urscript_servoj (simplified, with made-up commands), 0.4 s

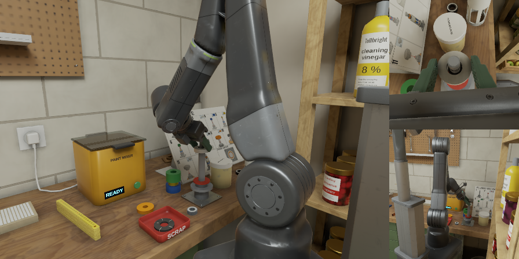R joints -27 21 123 -59 56 134, 435 -25 190, 30 -64 -71, -90 -43 0, 50. Torso joints 516. Base. Camera -262 316 417, 89 -40 -21, -41 -91 0
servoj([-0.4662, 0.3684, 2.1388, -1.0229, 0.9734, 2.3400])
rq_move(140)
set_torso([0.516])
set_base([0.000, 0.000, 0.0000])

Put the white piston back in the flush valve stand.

servoj([-0.4614, 0.3851, 2.1493, -1.0419, 0.9560, 2.3660])
rq_move(158)
set_base([0.000, 0.000, -0.0003])
